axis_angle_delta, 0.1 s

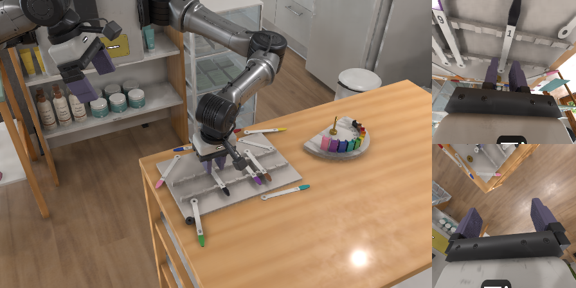R 526 -26 335, 13 31 -94, 88 -47 -3, 94. L 550 213 56, -12 -1 -99, 8 -100 0, 24. Base. Camera 1290 -50 768, -72 27 -64, 35 94 0

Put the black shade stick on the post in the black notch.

left position: 0.0 0.0 -1.2; rotation: -0.84 0.21 0.50 0.1
base: 0.0 0.0 0.0
